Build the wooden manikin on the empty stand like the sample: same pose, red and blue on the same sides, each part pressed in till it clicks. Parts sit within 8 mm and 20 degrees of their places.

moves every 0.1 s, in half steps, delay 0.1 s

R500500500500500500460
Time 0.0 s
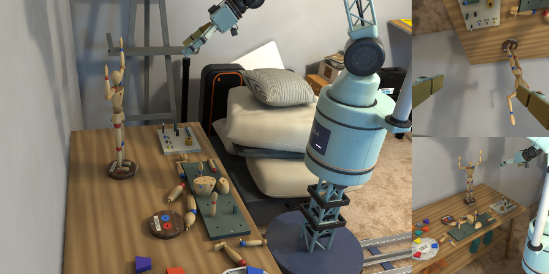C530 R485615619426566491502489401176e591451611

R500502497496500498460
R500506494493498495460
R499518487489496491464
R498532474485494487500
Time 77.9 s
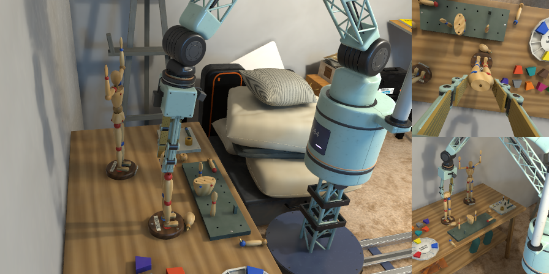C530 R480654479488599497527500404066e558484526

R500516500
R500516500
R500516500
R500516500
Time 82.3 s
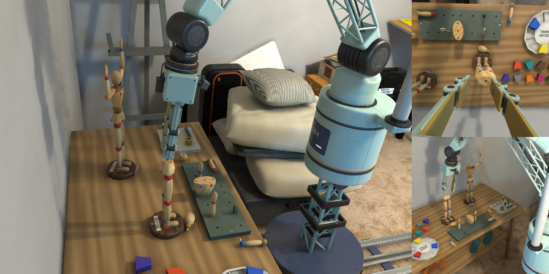C530 R482647485487599494512495401051e562477533

R506494571492534494500
R508496574493534495500
R505500574493534495500
R508504577495534494500
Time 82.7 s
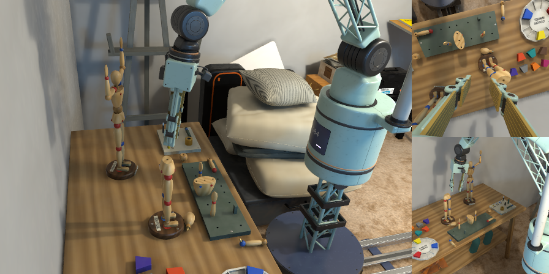C530 R483645500488599489486488402051e562473544

R508510577496534493500
R507514575496534493500
R507518575496534493500
R507524575496534493500
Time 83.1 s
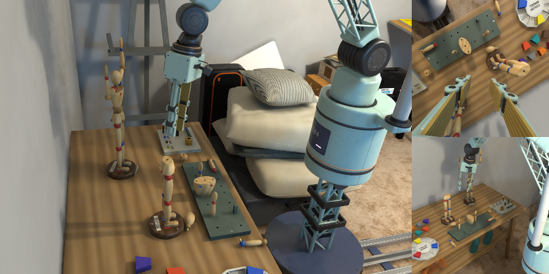C530 R484647517489599487461484410051e561470554

R508528574498534491500
R510532575499534493500
R507536575499534493500
R507542572499534493500
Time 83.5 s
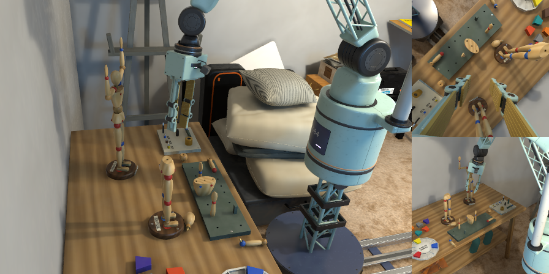C530 R486653534491599486438483424051e557471563

R507546572499534490500
R508550571499534490500
R507554570500534492500
R509560568500534492500
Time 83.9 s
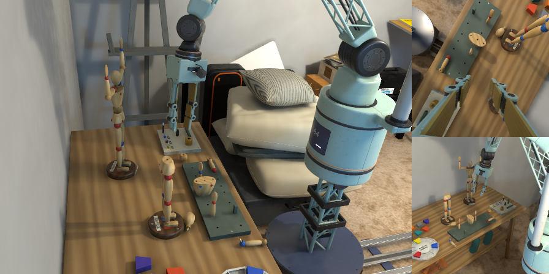C530 R487663549494599485419486443051e549476572

R507562567500534492500
R507566567502534490500
R506570563503534492500
R506574560503534492500
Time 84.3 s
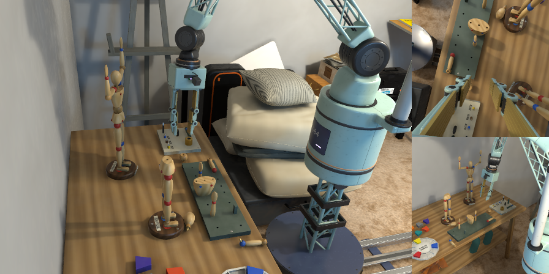C530 R489676564497599485406492466051e539485580

R508576556502534493500
R507576546502530493500
R506566530503524494500
R502550517503518497500
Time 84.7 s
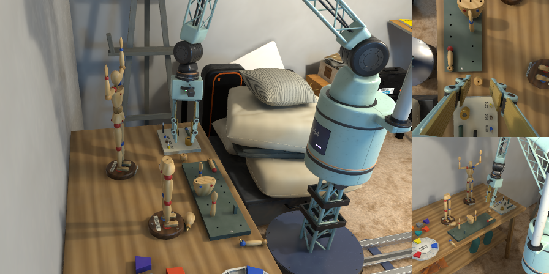C530 R490693576500599485400499490051e527497588

R501526507503510497500
R501508501
R501500499501500501500
hold
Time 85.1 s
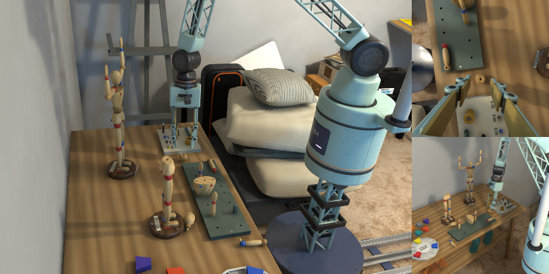C530 R490700578502599486400501499051e523503590

hold
R500516497
R500534494
R499546496
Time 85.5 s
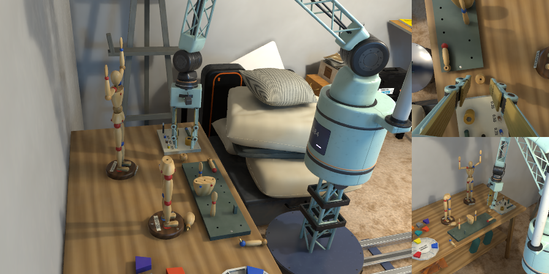C530 R491701578501599487400500499051e522504589

R500546497
R500542497
R499536496
R500520497
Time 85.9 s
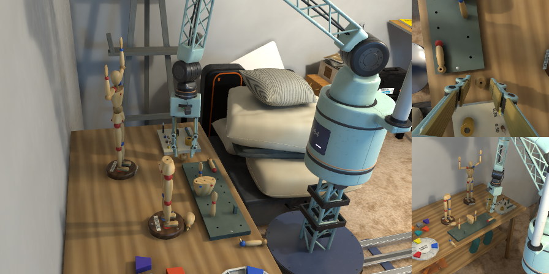C530 R491711577501599487400501499051e517512588

hold
hold
hold
R499500501500500500460
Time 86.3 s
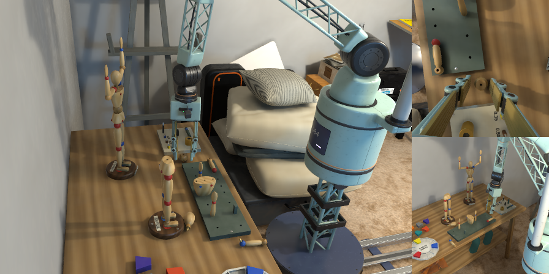C530 R491713577501599487400500499051e515514588

R500500500500500500460
R500500500500500500460
R500500500500500500462
hold
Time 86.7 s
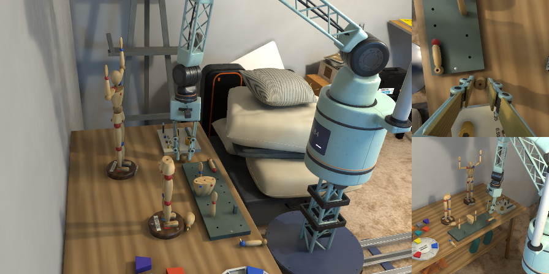C530 R491713577501599487400500499033e515514588

hold
hold
hold
R500482500
R500462497
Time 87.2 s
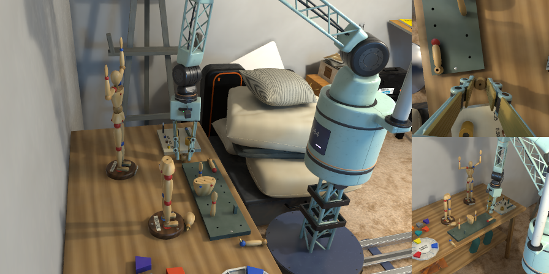C530 R491713577501599487400501499033e515514588

R500440492499500501500
R499428482497500503500
R499416466496500501500
R495412450494498500500
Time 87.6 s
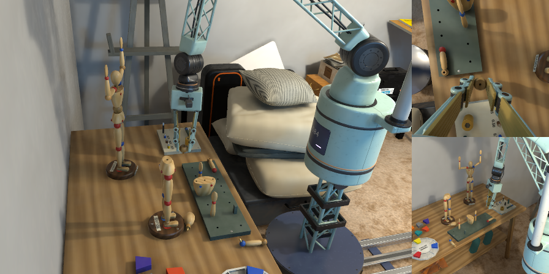C530 R490699574498599485400498499033e522504587

R494416437494496500500
R494420432494494500500
R493424428494492503500
R490428425494492503500
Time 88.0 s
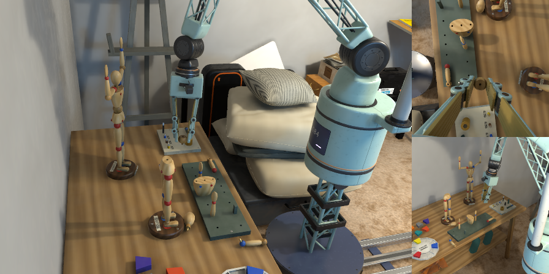C530 R489681560498599483400497496033e534490580

R491430419494492500500
R489432417494492500500
R492436418494492500500
R491438416496490501500
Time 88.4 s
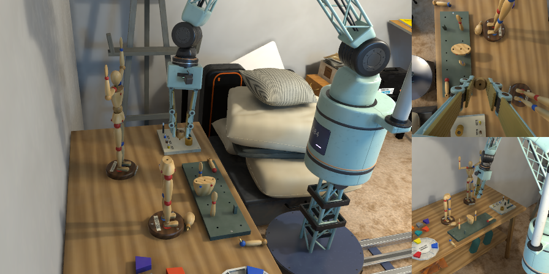C530 R487666543498598481401496490033e544480571

R492442412496490501500
R491444410496490501500
R491446410496490501500
R490448409497492500500
